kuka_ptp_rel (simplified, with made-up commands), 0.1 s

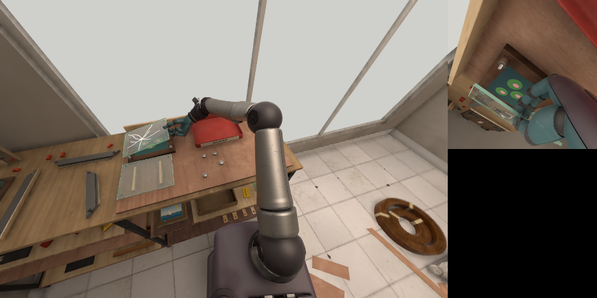R joints -3 58 32 62 37 66 77, 577 408 109, -30 95 12, -4 12 -99, 0, tips 16 42 122, 22 56 124, 6 57 123, -10 42 56, -22 42 51. Torso joints 587. Base. Camera 20 151 608, 64 -3 -77, -5 -100 0

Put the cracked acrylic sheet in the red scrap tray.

PTP_REL {A1 0.01, A2 -0.39, A3 0.05, A4 -0.15, A5 0.12, A6 0.26, A7 0.34}
SET_middle({middle_x 0.0, middle_y 0.4, middle_z 1.0})
